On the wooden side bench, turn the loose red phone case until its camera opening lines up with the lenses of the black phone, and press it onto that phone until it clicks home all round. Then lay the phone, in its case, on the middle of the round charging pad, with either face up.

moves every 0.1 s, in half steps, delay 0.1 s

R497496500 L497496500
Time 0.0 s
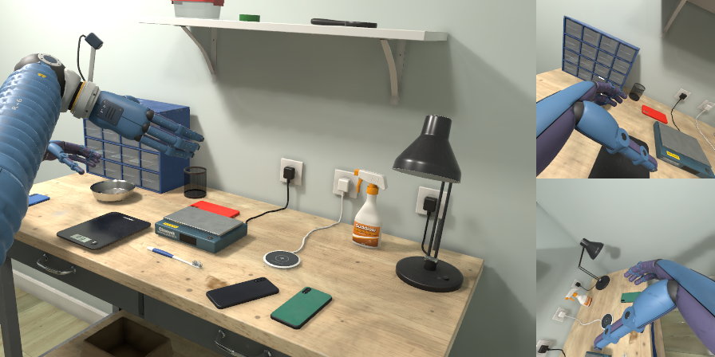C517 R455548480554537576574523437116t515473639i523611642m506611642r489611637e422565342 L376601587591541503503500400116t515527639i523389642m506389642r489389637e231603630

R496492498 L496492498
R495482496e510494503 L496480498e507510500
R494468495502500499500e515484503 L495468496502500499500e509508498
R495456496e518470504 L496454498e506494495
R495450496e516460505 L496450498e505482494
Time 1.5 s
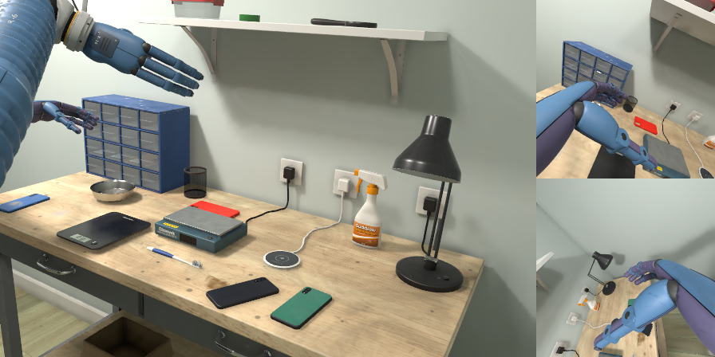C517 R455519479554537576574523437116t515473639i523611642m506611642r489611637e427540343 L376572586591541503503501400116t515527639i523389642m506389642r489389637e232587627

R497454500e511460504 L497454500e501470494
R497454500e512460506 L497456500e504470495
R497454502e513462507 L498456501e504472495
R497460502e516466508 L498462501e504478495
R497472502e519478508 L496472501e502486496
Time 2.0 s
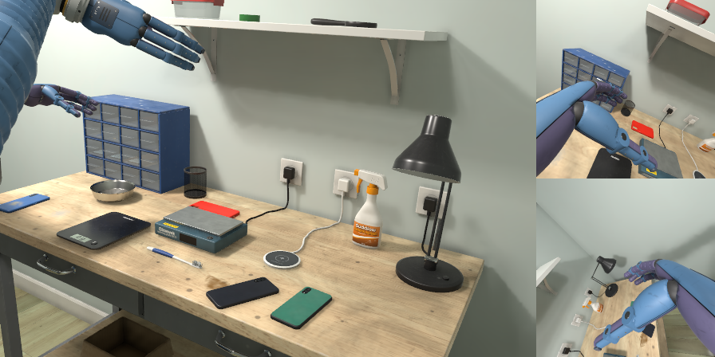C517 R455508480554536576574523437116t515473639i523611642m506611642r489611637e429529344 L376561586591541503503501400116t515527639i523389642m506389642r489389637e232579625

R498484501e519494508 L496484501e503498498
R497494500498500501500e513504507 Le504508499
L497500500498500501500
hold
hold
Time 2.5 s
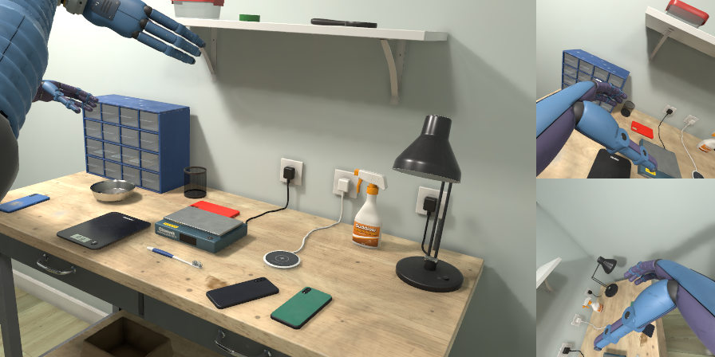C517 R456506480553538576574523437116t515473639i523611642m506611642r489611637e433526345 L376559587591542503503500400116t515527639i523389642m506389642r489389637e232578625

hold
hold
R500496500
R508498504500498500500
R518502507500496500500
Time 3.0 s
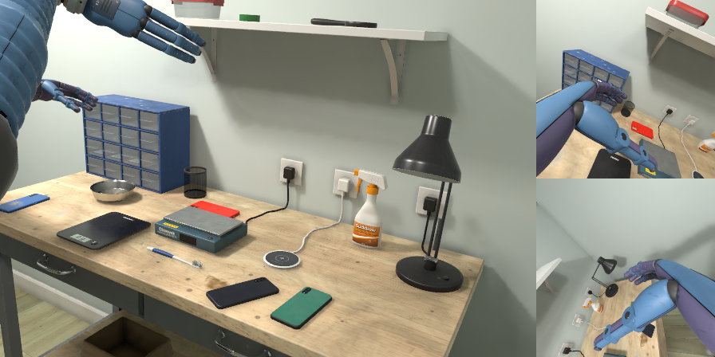C517 R456506480553538576574523437116t515473639i523611642m506611642r489611637e433527346 L376559587591542503503500400116t515527639i523389642m506389642r489389637e232578625

R525508509498496501500
R531512511500494503500
R538516516500492503500
R546520520498490501500
R552526525497490502500
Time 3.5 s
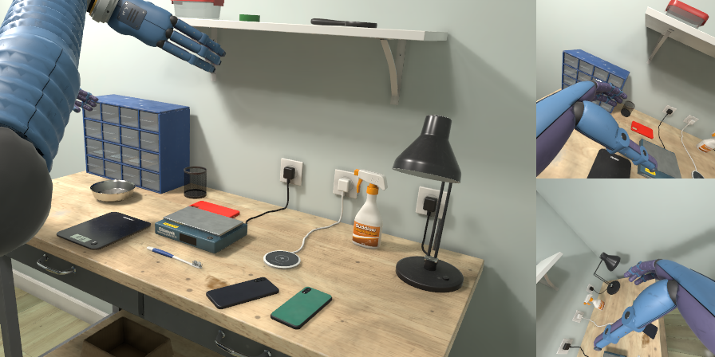C517 R465510484548539579577524441116t515473639i523611642m506611642r489611637e438534348 L376559587591542503503500400116t515527639i523389642m506389642r489389637e232578625

R556532533497490502500
R560538539496488501500e536552528
R562546548494486499500e542564531
R564554557494484499500e543564543
R563562565492482499500e545568549
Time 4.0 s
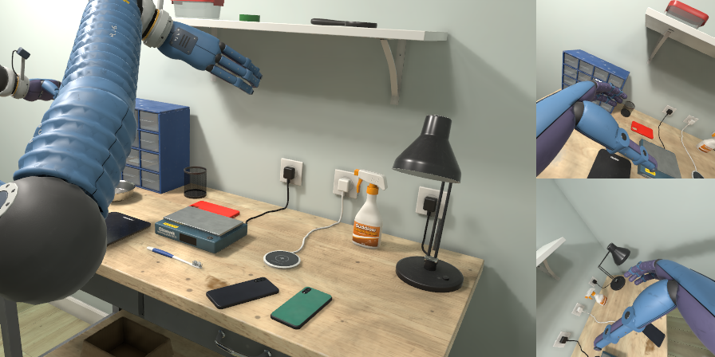C517 R481522495537544582584523450116t515473639i523611642m506611642r489611637e447548354 L376559587591542503503500400116t515527639i523389642m506389642r489389637e232577625

R562566574489480496500e545568556
R555574584488480494500e542564561
R547580595487478493500e542564568
R540584605485476491500e540560575 Le501500502
R531588612486476488500e538556579
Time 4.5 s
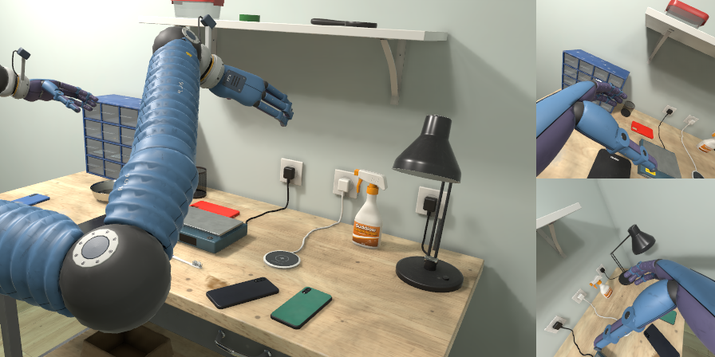C517 R496543517523552582593514465116t515473639i523611642m506611642r489612637e459566370 L376559587591542503503500400116t515527639i523389642m506389642r489389637e232577625

R522594624482474483500e538556589
R511596633481472482500e535552599
R498590632481470479500e530542601
R487590634480470477500e525536599
R474588633479470476500e522532604
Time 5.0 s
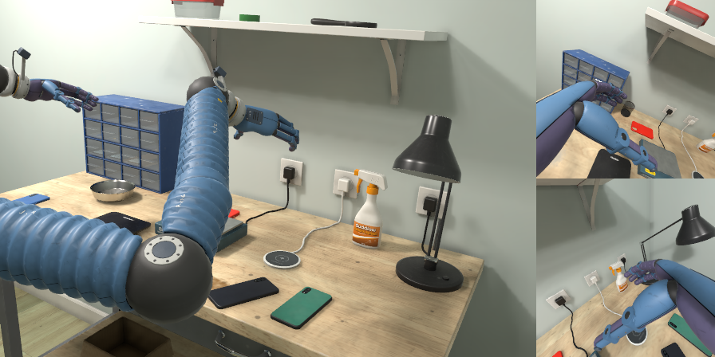C517 R500569551511563577599495490116t515473639i523611642m506611642r489612637e468579394 L376559587591542503503500400116t515527639i523389642m506389642r489389637e232577625

R464584634479468473500e518528605 L496496498
R457580631480468470500e513520606
R452576625480470470500e509514604
R447572619480470467500e505510602
R442566612480470467500e501506600
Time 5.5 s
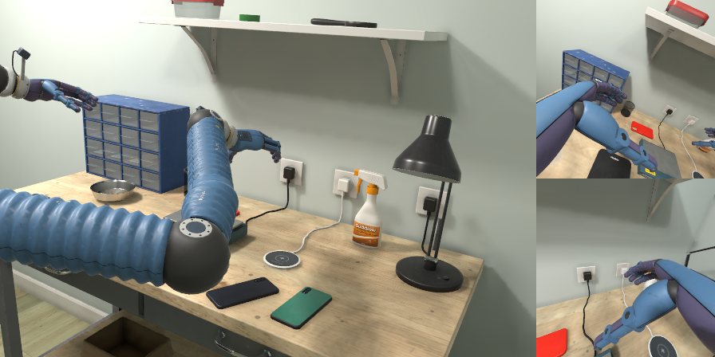C517 R489593586508575565593471522116t515473639i523611642m506611642r489612637e472585422 L376559587591542503503500400116t515527639i523389642m506389642r489389637e232577625

R441560603480470467500e499500597
R441552593483472468500e495496589
R443550584483472468500e493496583
R446542577486474468500e491494577
R450538566488478471500e489496571
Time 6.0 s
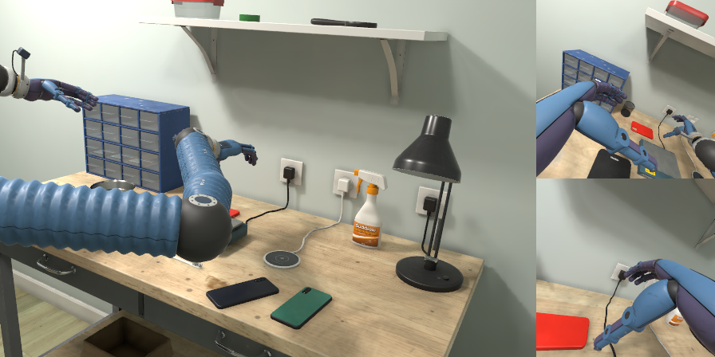C517 R475610611516583554572452551116t515473639i523611642m506611642r489612637e472584446 L376559587591542503503500400116t515527639i523389642m506389642r489389637e233577625

R454530558488480474500e489494564
R459526549489482476500e490490556
R465524540491484479500e491490547
R472514532494486482500e492490539
R477510525495490486500
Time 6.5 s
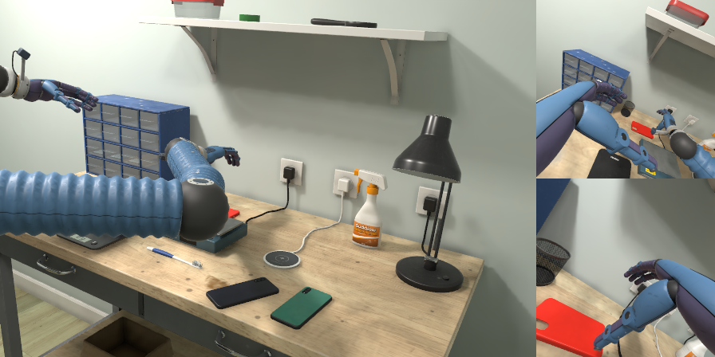C517 R465619625526583549550445567116t515473639i523611642m506611642r489612637e469581461 L376559587591542503503500400116t515527639i523389642m506389642r489389637e233577625

R482506516495494491500
R489502509498496494500
R492498503
hold
hold
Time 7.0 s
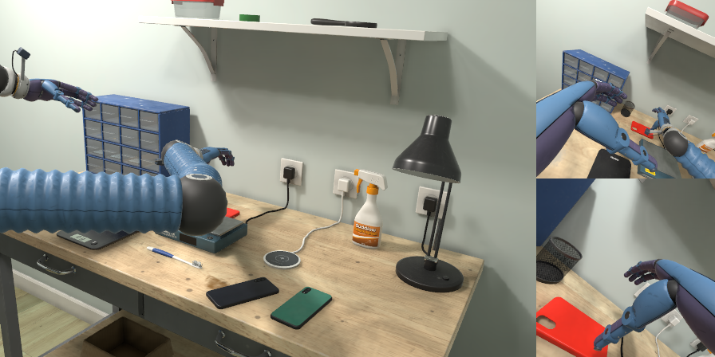C517 R462621628529582549543443570116t515473639i523611642m506611642r489612637e468580465 L376559587591542503503500400116t515527639i523389642m506389642r489389637e233577625

hold
hold
R497494500499500498500
R496490498
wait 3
R498504504495500504500t500503501i500497500m500497500r500497500
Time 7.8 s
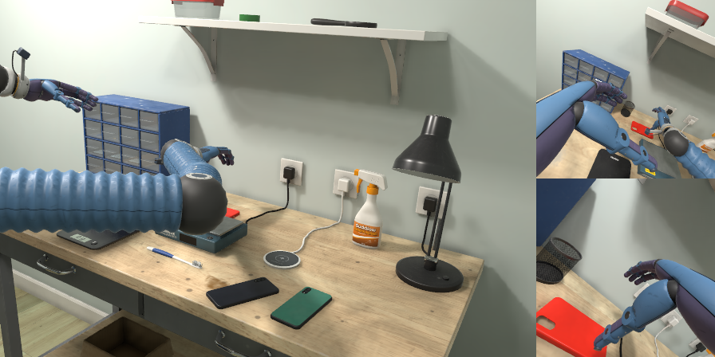C517 R462620628529582548543443571116t515473639i523611642m506611642r489612637e468580465 L376559587591542503503500400116t515527639i523389642m506389642r489389637e233577625

R499512511489500509500t500506502i500496501m500498500r500496500
R501518517481500512500t500526507i499485503m500492501e489480541
R503524520477500513500t500500501i500498500m500498500e487472548
R501526522474500515500
R502532519472502516500
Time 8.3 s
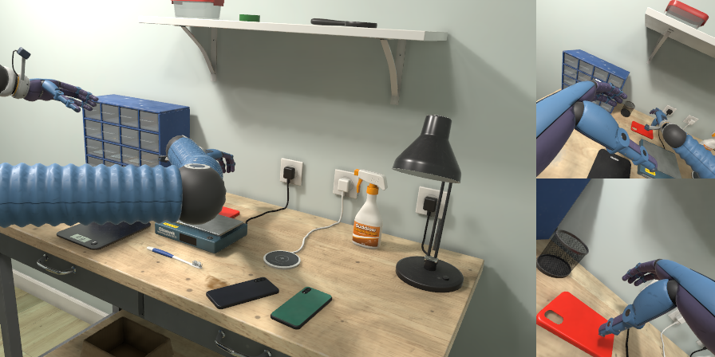C517 R463625631523590538547456577099t515489644i522600644m506605643r490608637e467576472 L376558587591542503503501400116t515527639i523389642m506389642r489389637e233577625

R502528519472502519500i500502499
R502530516472500519500
R503528513472500516500
R501526512472502516500
R502522509474502515500
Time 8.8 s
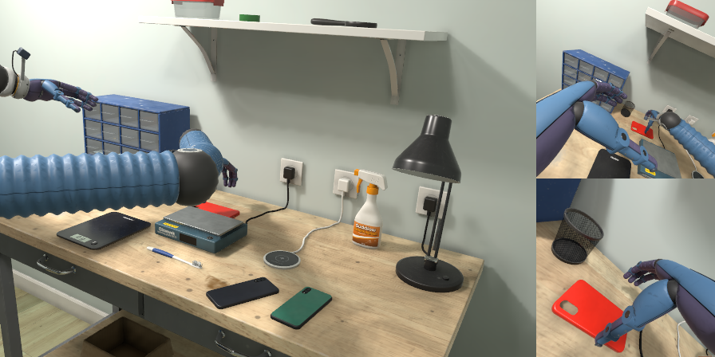C517 R463635634507599513552485584115t515477640i523606642m506607642r490608637e462573484 L376559587591542503503500400116t515527639i523389642m506389642r489389637e233577625

R500518507480500513500e475502549
R498514504485500509500
R500506500489500506500
hold
hold
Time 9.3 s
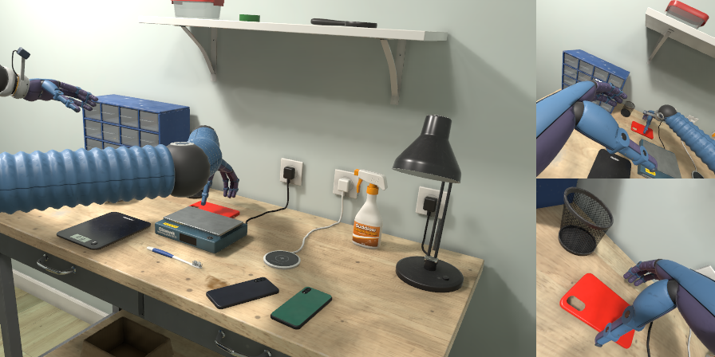C517 R463640635496600495553507585115t515477640i523606642m506607642r490608637e457572494 L376559587591542503503500400116t515527639i523389642m506389642r489389637e233577625

R499496498
hold
R497496500
hold
R499502498
R500514500
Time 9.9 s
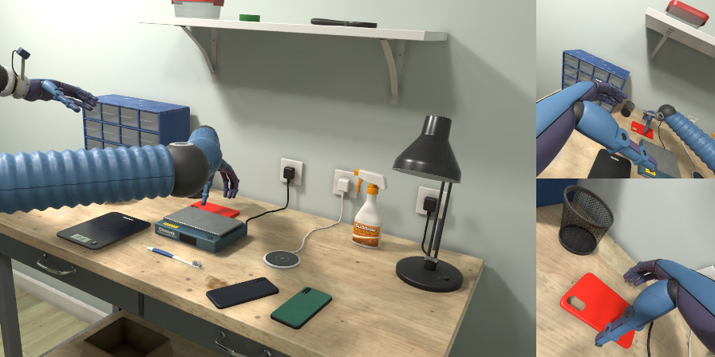C517 R463641635496600494553507585115t515477640i523606642m506607642r490608637e456572494 L376559587591542503503500400116t515527639i523389642m506389642r489389637e233577625

R498522501
R498520501498500501500
R497516500
R497510500
R496506498
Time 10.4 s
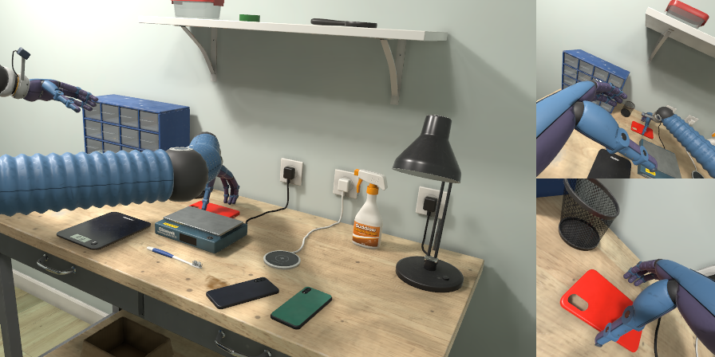C517 R463646636495600493553508584115t515477640i523606642m506607642r490608637e456575495 L376559587591542503503500400116t515527639i523389642m506389642r489389637e233577625

R498504497
hold
R499504498
hold
Rm500500501
hold
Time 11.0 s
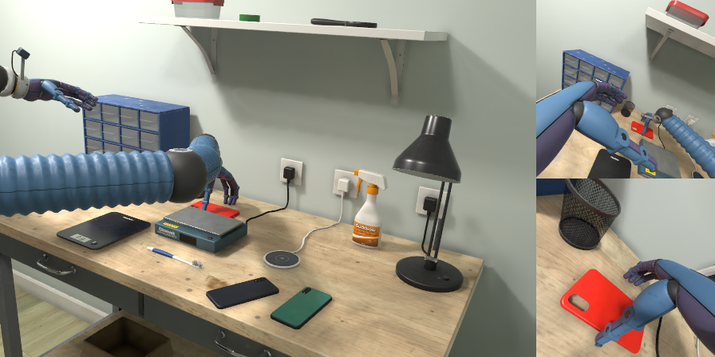C517 R463647636496600494553507585114t515477640i523606642m506606641r490608637e456576495 L376559587591542503503500400116t515527639i523389642m506389642r489389637e233577625

R498500497502500499500t500501500i500498500m500498501r500498500
R498494497508500494500
R498488497512500493500i500499500m500498501e507498492
R498484497511498494500
R498490497506500495500t500501501m500501500
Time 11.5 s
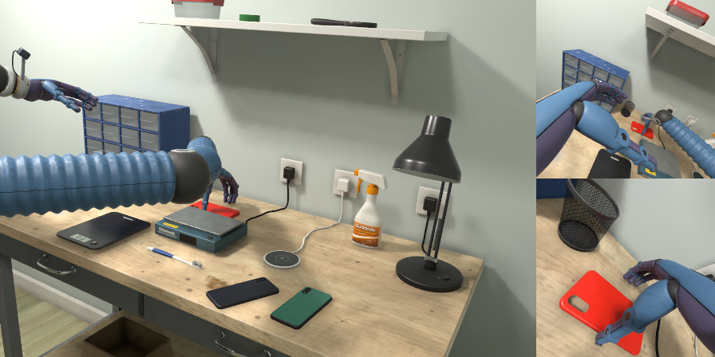C517 R463646636500600501553499585111t515478640i523605642m506604643r490606637e457576493 L376559587591542503503500400116t515527639i523389642m506389642r489389637e233577625

R497496500503500498500
R500502500502500499500t500506501i500496500m500497499r500496500
Ri500495500r500495500
R499502498t500501500i500495500m500495500r500495500
Ri500495500m500495500r500495500
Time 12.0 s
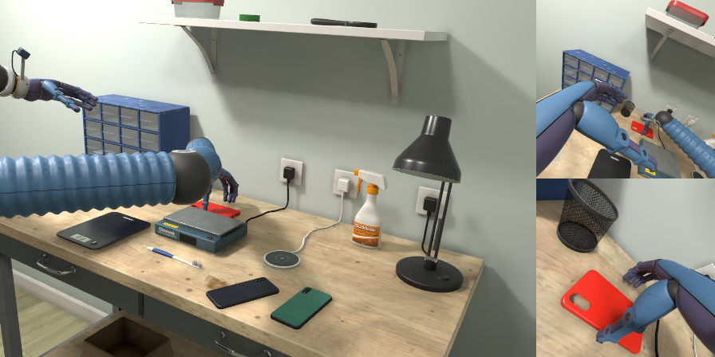C517 R463646636502600503553496585104t515482641i523600642m506601642r490602637e458576491 L376559587591542503503500400116t515527639i523389642m506389642r489389637e233577625

R496500495i500494500m500495500r500495500
R493496490i500495500m500495500r500495500
R493498490i500495500m500495500r500495500
R495504494i500495500m500495500r500495500
R498508497i500495500m500495500r500495500
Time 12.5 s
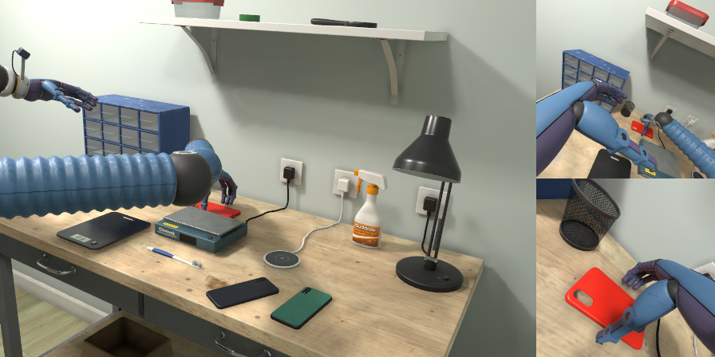C517 R463647635502600503553496585098t515479641i523592642m506593642r490593637e459576490 L376559587591542503503500400116t515527639i523389642m506389642r489389637e233577625

Ri500495500m500495500r500495500
Ri500495500m500495500r500495500
Ri500495500m500495500r500495500
Ri500495500m500495500r500495500
Ri500495500m500495500r500495500
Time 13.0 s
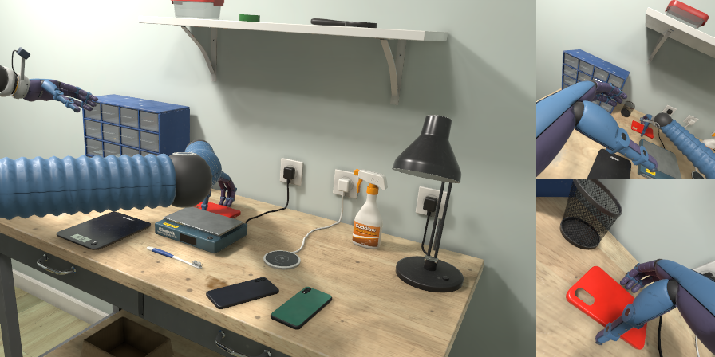C517 R463648635502600503553496585091t515479641i523584642m506585642r490585637e459577490 L376559587591542503503500400116t515527639i523389642m506389642r489389637e233577625

Ri500495500m500495500r500495500
Ri500495500m500495500r500495500
Ri500495500m500495500r500495500
Ri500495500m500495500r500495500
Ri500495500m500495500r500495500
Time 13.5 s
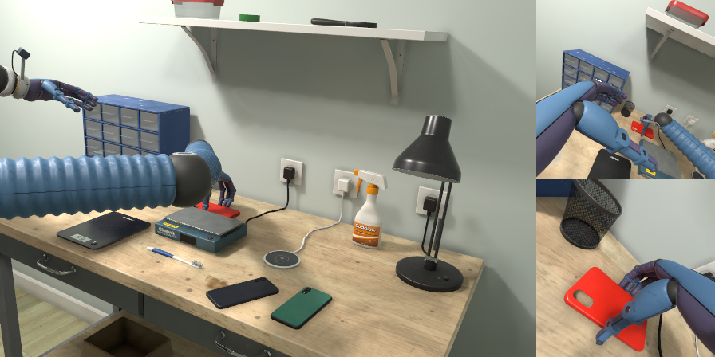C517 R463648635502600503553497585082t515479641i523576642m506577642r490577637e458577490 L376559587591542503503500400116t515527639i523389642m506389642r489389637e233577625

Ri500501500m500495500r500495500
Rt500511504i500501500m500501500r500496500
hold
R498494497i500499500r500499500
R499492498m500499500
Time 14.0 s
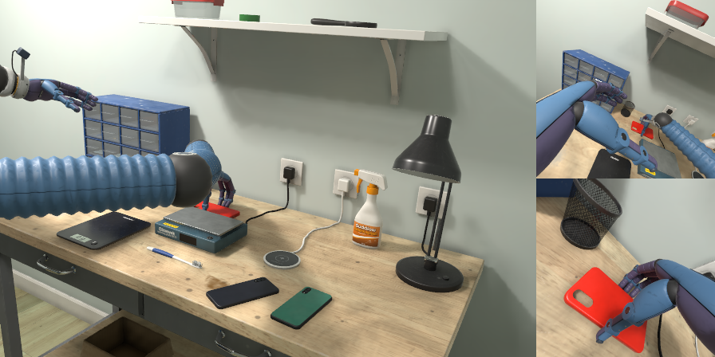C517 R463648635502600503553497585080t515481642i523576642m506576642r490573638e459577490 L376559587591542503503500400116t515527639i523389642m506389642r489389637e233577625

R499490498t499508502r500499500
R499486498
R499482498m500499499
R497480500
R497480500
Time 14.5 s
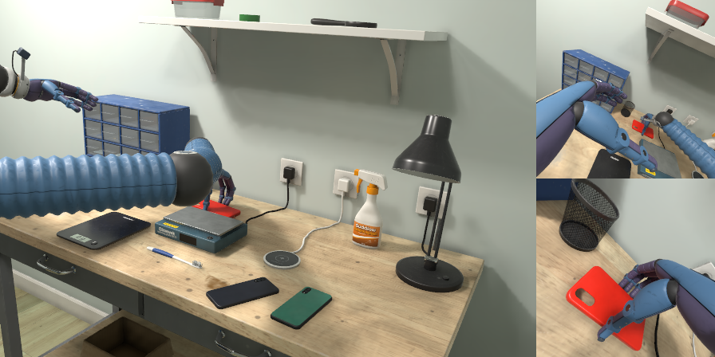C517 R463645635502600503553496585076t514485643i523576642m506577642r490573638e459576490 L376559587591542503503500400116t515527639i523389642m506389642r489389637e233577625

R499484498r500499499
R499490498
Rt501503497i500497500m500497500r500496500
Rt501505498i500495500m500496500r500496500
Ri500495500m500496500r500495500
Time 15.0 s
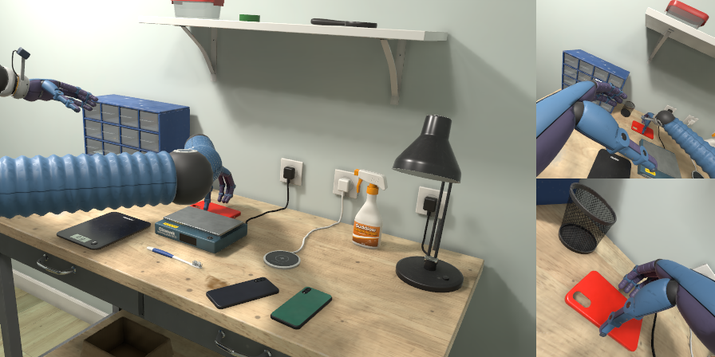C517 R463644635502600503553496585068t515490642i523573642m506574642r490570637e459575490 L376559587591542503503500400116t515527639i523389642m506389642r489389637e233577625

Rt500507501i500513500m500511500r500512500
R499492498t500501500i500518500m500516500r500518501
R499488498t500496499i500518500m500517500r500519501
Rt500492501i500513500m500512500r500517500
Rt500490499i500511500m500511500r500514499
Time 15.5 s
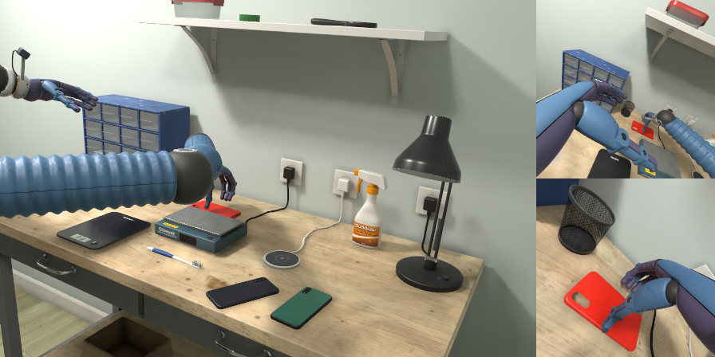C517 R463643635502600503553496585082t515493642i523590642m506590642r490588638e459575490 L376559587591542503503500400116t515527639i523389642m506389642r489389637e233577625

Rt500488499i500510500m500510500r500513499
Rt500490498i500509500m500510500r500510500
Rm500506500r500506500
Rt500497499
hold
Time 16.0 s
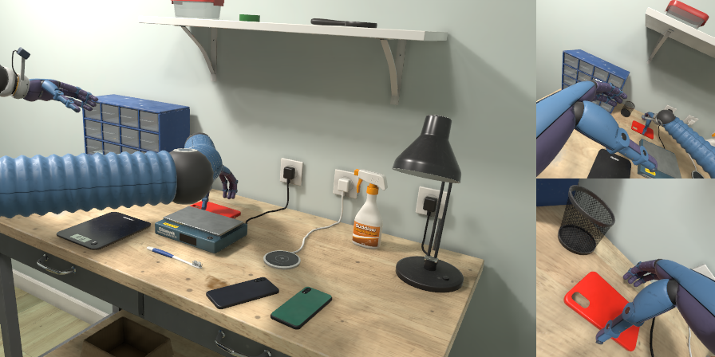C517 R463643635502600503553496585110t515480641i523604643m506605642r490605638e459574490 L376559587591542503503500400116t515527639i523389642m506389642r489389637e233577625

hold
R501502502500502500500e493502513
R506508505500506500500e489504519
R506510505500506500500
R505510504500504500500
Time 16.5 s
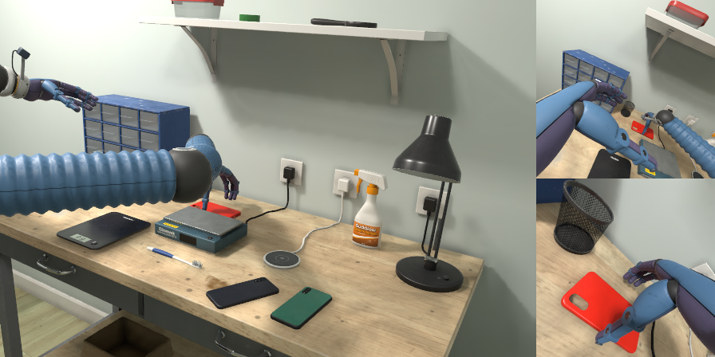C517 R464644636502600503555496583111t515479641i523604643m506605642r490605638e458574491 L376558587591542503503501400116t515527639i523389642m506389642r489389637e233577625

R501508502
R500504500t500504501i500499500m500498500r500499500
R497502500t500507501i500496500m500495500r500495500
Rt500502501m500495500
R497502500i500496499m500495500r500495500
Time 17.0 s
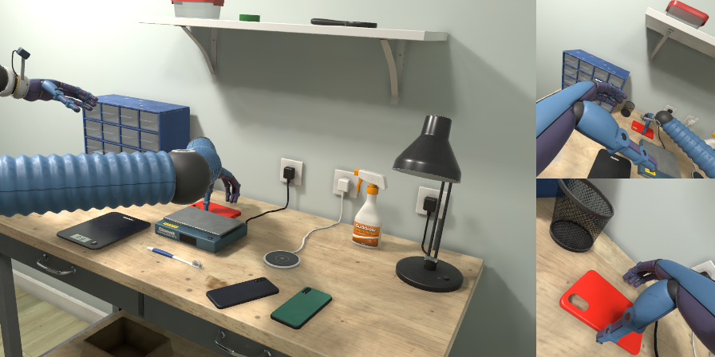C517 R465646636502600503556497583105t515481641i523602642m506601642r490602638e458576492 L376559587591542503503500400116t515527639i523389642m506389642r489389637e233577625

R498502497i500496500m500495500r500495500
R495498494t500499500i500495500m500495500r500495500
R493494490i500494500m500495500r500495500
R494500492m500495500r500495500
R496506495t500499500i500495500m500495500r500495500
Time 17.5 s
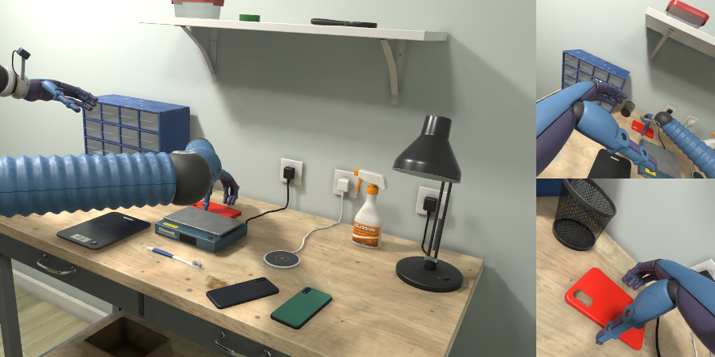C517 R464647635502600503556496583099t515479641i523594642m506593642r490594638e458576491 L376559587591542503503500400116t515527639i523389642m506389642r489389637e233577625

R498506497i500495500m500495500r500495500
Ri500495500m500495500r500495500
Ri500495500m500495500r500495500
Ri500495500m500495500r500495500
Ri500495500m500495500r500495500
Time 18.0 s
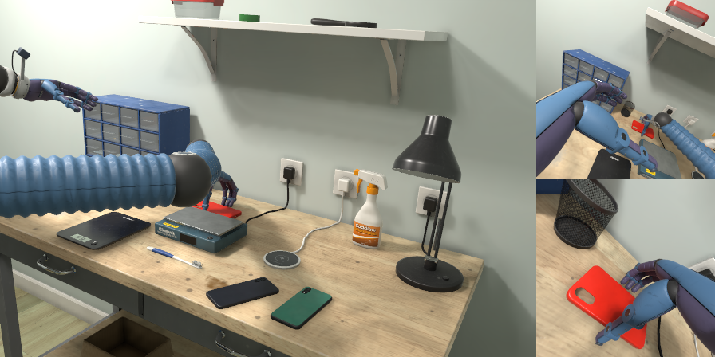C517 R464648635502600503556497583092t515478641i523586642m506585642r490586638e458577491 L376559587591542503503500400116t515527639i523389642m506389642r489389637e233577625

Ri500495500m500495500r500495500
Ri500495500m500495500r500495500
Ri500495500m500495500r500495500
Ri500495500m500495500r500495500
Ri500495500m500495500r500495500
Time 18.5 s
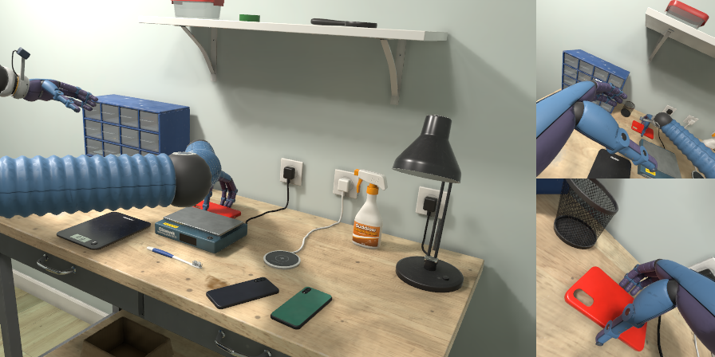C517 R464648635502600503556497583084t515478641i523578642m506577642r490578638e458577491 L376559587591542503503500400116t515527639i523389642m506389642r489389637e233577625

Ri500495500m501495500r500495500
Ri500495500m501499500r500495500
Ri500495500m500501500r500495500
R499496498t500502501i500501500m500499500
R499492498i500501500m500499500r500499500
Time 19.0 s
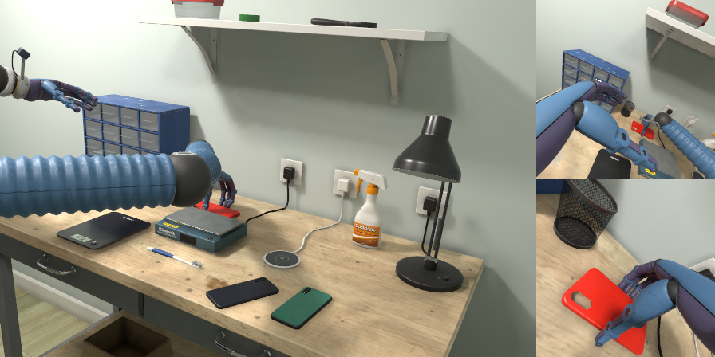C517 R464648635502600503556496583081t515477640i523572642m506574642r490571638e458577491 L376559587591542503503500400116t515527639i523389642m506389642r489389637e233577625

R499490498
R499486498r500499499
R499484498
R496482498
R496480498
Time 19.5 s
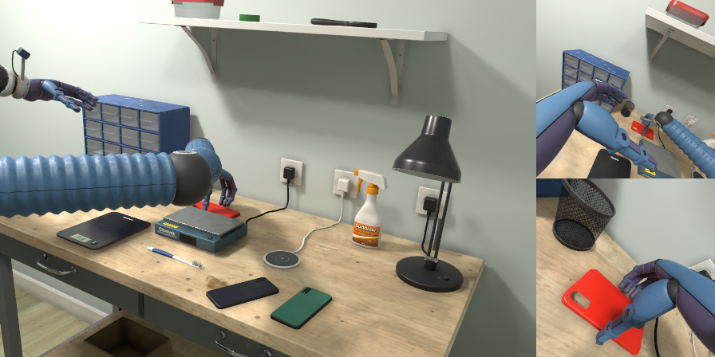C517 R464646635502600503556496583079t515479641i523573642m506573642r490569637e458576490 L376559587591542503503500400116t515527639i523389642m506389642r489389637e233577625

R499480498
R499486498t500502500i500497500m500497500r500498500
R499494498500502500500t500503500i500495500m500495500r500496500
Rt500504500i500495500m500495500
Rt500506500i500495500m500495500r500496501
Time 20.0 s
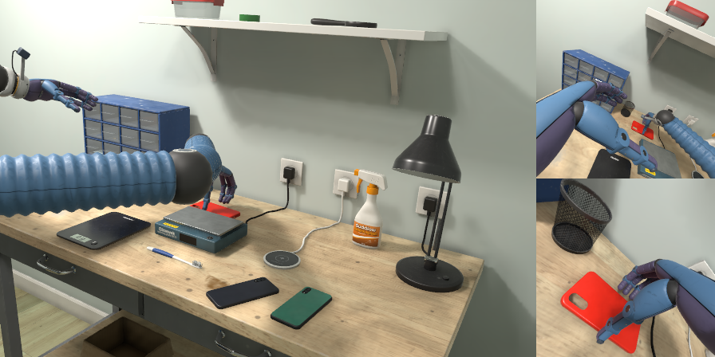C517 R464643635502600503557496582073t515481641i523569642m506569642r490566637e459575490 L376559587591542503503500400116t515527639i523389642m506389642r489389637e233577625

Rt500506503i500495500m500495500r500496501
R497494500t500515502i500516500m500516500r500516500
R497490500t500510500i500521500m500522500r500522500e496496508
R499488498t500503498i500520500m500521500
R498492497t500495499i500513499m500513499r500516500
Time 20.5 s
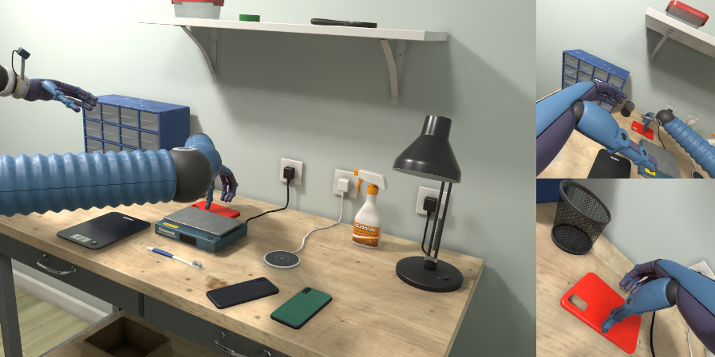C517 R464643635502600503557496582073t515495643i523584643m506584642r490582638e458574491 L376559587591542503503500400116t515527639i523389642m506389642r489389637e233577625

Rt500492501i500511500m500511500r500514500
Rt500488499i500511500m500510500r500513499
Rt500488498i500510500m500510500r500511499
Ri500507500m500508500r500508500
Rt500496499i500504500
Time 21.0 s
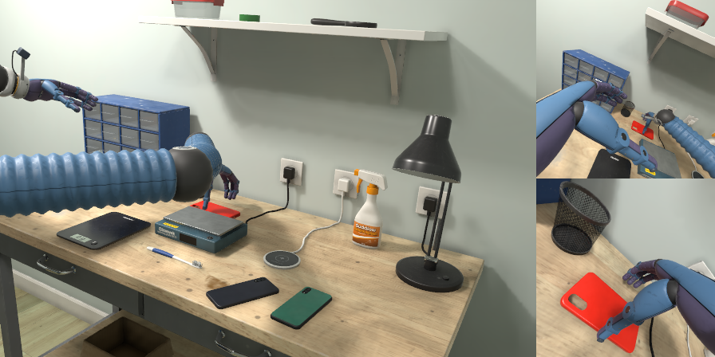C517 R464642635502600503557496582106t515481642i523602642m506602642r490603637e459574490 L376559587591542503503500400116t515527639i523389642m506389642r489389637e233577625

hold
R500500500
R501506502500502500500
R502510503500504500500
R501510502
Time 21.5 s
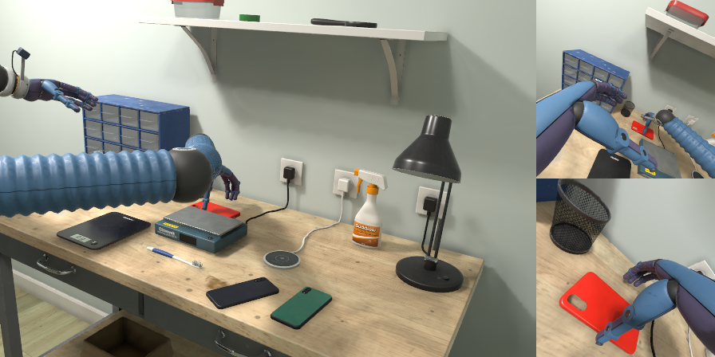C517 R464644635502600503557496582111t515479641i523604642m506605642r490606638e458574491 L376559587591542503503500400116t515527639i523389642m506389642r489389637e233577625

R500508500502502499500
R499504498
R499502498t500504501i500497500m500497500r500497500
R499502498t500501500i500496500m500496500r500496500
Ri500496500m500495500r500496500
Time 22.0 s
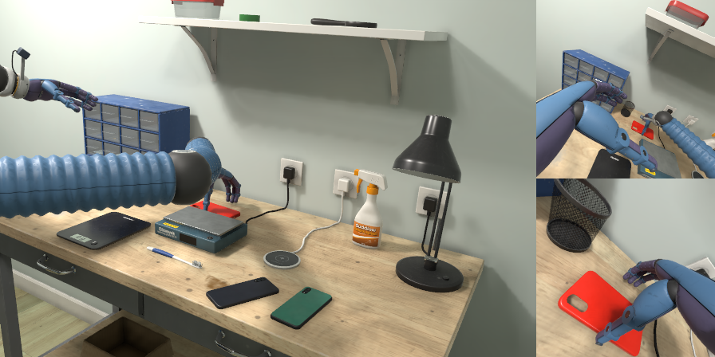C517 R465646636502600504558496581109t515479641i523603642m506603642r490604638e458576491 L376559587591542503503500400116t515527639i523389642m506389642r489389637e233577625

R499502498i500496500m500495500r500495500
R495500496i500496500m500495500r500495500
R493498490i500496500m500495500r500495500
R493500490i500496500m500495500r500495500
R495506494i500496500m500495500r500495500
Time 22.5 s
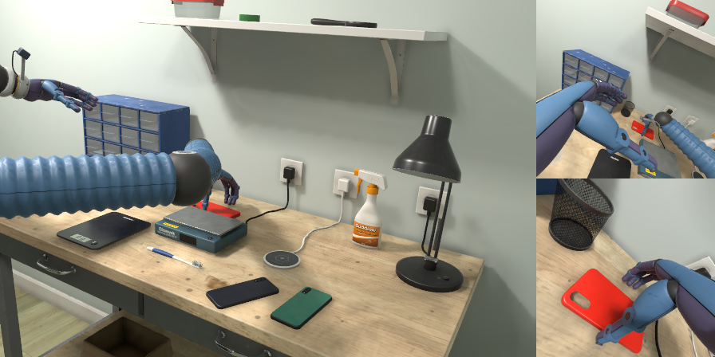C517 R464647635502600503558496581102t515479641i523596642m506595642r490596638e458576491 L376559587591542503503500400116t515527639i523389642m506389642r489389637e233577625

R498506497i500496500m500495500r500495500
R499502498i500495500m500495500r500495500
Ri500495500m500495500r500495500
Ri500495500m500495500r500495500
Ri500495500m500495500r500495500
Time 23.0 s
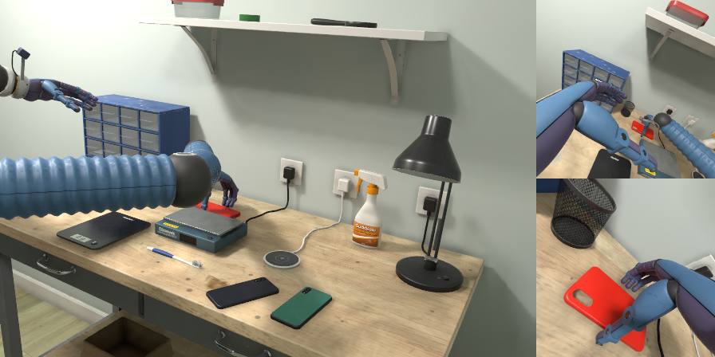C517 R464648634502600503558496581094t515478640i523589642m506587642r490588638e458577490 L376559587591542503503500400116t515527639i523389642m506389642r489389637e233577625

Ri500495500m500495500r500495500
Ri500495500m500495500r500495500
Ri500495500m500495500r500495500
Ri500495500m500495500r500495500
Ri500495500m500495500r499495500
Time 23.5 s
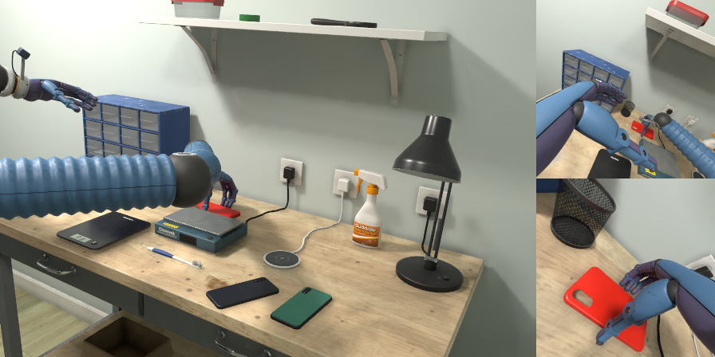C517 R464648634502600503558496581086t515479641i523580642m506579642r490580638e458577491 L376559587591542503503500400116t515527639i523389642m506389642r489389637e233577625

Ri500495500m500495500r499495500
Ri500495500m500495500r500495500
Ri500495500m500500499r500495500
R499498498i500495500m500501500r500495500
R499494498t500512504i500499500m500499500r500499500
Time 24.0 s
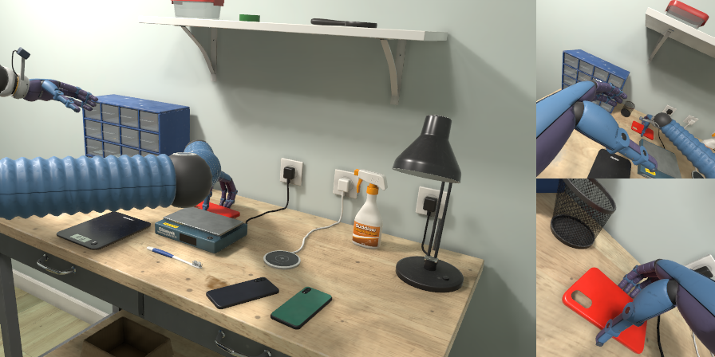C517 R464648634502600503558496581081t515478640i523574643m506575642r489572638e458577490 L376559587591542503503500400116t515527639i523389642m506389642r489389637e233577625

R499492498r500499500
R499488498
R499484498
R497482500e496492508
R497482500
